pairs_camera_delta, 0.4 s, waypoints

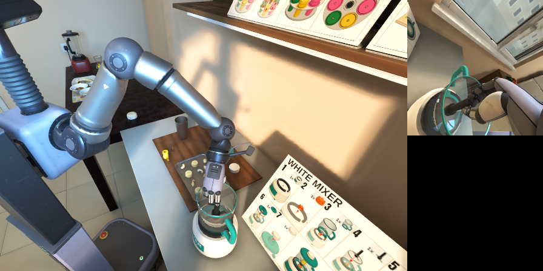R 36 183 584, 1 78 62, -29 60 -75, 10, tips 12 25 104, 20 52 106, 5 45 105, -8 36 47. Base. Camera 726, -1 -78 -62

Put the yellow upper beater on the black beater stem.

position x=-14 y=-63 z=+21 rotation rx=+0.1 ry=-4.0 rz=-3.2 grip=+29 thumb thumb_x=+1 thumb_y=-13 thumb_z=+0 index index_x=+0 index_y=+13 index_z=+0 middle middle_x=+0 middle_y=+20 middle_z=+1 ring ring_x=+0 ring_y=-2 ring_z=+6 | base forward=+0 left=+0 turn_left=+0.0
